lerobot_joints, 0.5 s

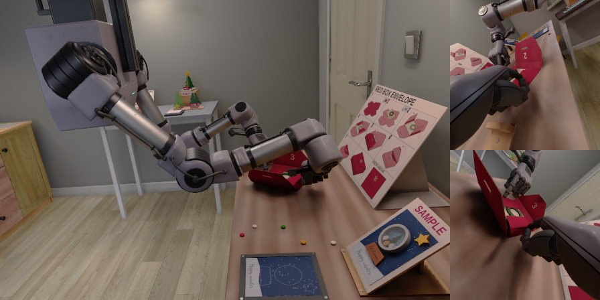R joints 34 -4 72 44 -91 -77, 596 -90 9, 12 20 -97, 9 97 21, 0, tips 33 78 95, 27 111 121, 5 40 64, -11 38 59, -27 37 54. L joints 13 1 102 50 -96 -57, 479 125 3, 0 -23 -97, -30 93 -22, 0, tips 33 -78 94, 26 -108 122, 5 -40 64, -11 -37 59, -27 -36 55. Torso joints 490. Base. Camera 315 -911 456, 3 94 -33, 99 -7 -10
{"right_j1.pos": 34.4, "right_j2.pos": -4.1, "right_j3.pos": 71.6, "right_j4.pos": 44.0, "right_j5.pos": -91.1, "right_j6.pos": -77.0, "right_grip.pos": 0, "right_thumb_x.pos": 32.9, "right_thumb_y.pos": 78.2, "right_thumb_z.pos": 94.6, "right_index_x.pos": 26.5, "right_index_y.pos": 110.7, "right_index_z.pos": 121.1, "right_middle_x.pos": 5.0, "right_middle_y.pos": 40.1, "right_middle_z.pos": 64.0, "right_ring_x.pos": -11.2, "right_ring_y.pos": 37.7, "right_ring_z.pos": 59.0, "right_little_x.pos": -26.9, "right_little_y.pos": 36.6, "right_little_z.pos": 54.4, "left_j1.pos": 13.3, "left_j2.pos": 1.2, "left_j3.pos": 102.1, "left_j4.pos": 49.5, "left_j5.pos": -96.3, "left_j6.pos": -57.0, "left_grip.pos": 0, "left_thumb_x.pos": 32.7, "left_thumb_y.pos": -77.9, "left_thumb_z.pos": 94.1, "left_index_x.pos": 26.2, "left_index_y.pos": -107.7, "left_index_z.pos": 121.5, "left_middle_x.pos": 5.0, "left_middle_y.pos": -40.1, "left_middle_z.pos": 63.7, "left_ring_x.pos": -11.2, "left_ring_y.pos": -37.3, "left_ring_z.pos": 58.7, "left_little_x.pos": -26.9, "left_little_y.pos": -36.4, "left_little_z.pos": 54.6, "t1.pos": 490.4, "forward.pos": 0.0, "left.pos": 0.0, "turn_left.pos": 0.0}

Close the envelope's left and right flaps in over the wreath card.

{"right_j1.pos": 34.3, "right_j2.pos": -4.2, "right_j3.pos": 71.7, "right_j4.pos": 43.9, "right_j5.pos": -91.3, "right_j6.pos": -77.1, "right_grip.pos": 0, "right_thumb_x.pos": 33.1, "right_thumb_y.pos": 78.1, "right_thumb_z.pos": 94.5, "right_index_x.pos": 26.4, "right_index_y.pos": 110.8, "right_index_z.pos": 121.3, "right_middle_x.pos": 5.0, "right_middle_y.pos": 40.1, "right_middle_z.pos": 64.1, "right_ring_x.pos": -11.2, "right_ring_y.pos": 37.8, "right_ring_z.pos": 58.2, "right_little_x.pos": -26.7, "right_little_y.pos": 36.7, "right_little_z.pos": 54.5, "left_j1.pos": 13.3, "left_j2.pos": 0.8, "left_j3.pos": 102.0, "left_j4.pos": 48.5, "left_j5.pos": -96.6, "left_j6.pos": -57.1, "left_grip.pos": 0, "left_thumb_x.pos": 33.2, "left_thumb_y.pos": -78.3, "left_thumb_z.pos": 94.2, "left_index_x.pos": 26.2, "left_index_y.pos": -106.9, "left_index_z.pos": 122.2, "left_middle_x.pos": 5.0, "left_middle_y.pos": -40.8, "left_middle_z.pos": 64.2, "left_ring_x.pos": -10.8, "left_ring_y.pos": -36.7, "left_ring_z.pos": 59.4, "left_little_x.pos": -26.6, "left_little_y.pos": -36.5, "left_little_z.pos": 54.5, "t1.pos": 490.2, "forward.pos": -0.2, "left.pos": 0.0, "turn_left.pos": 0.0}
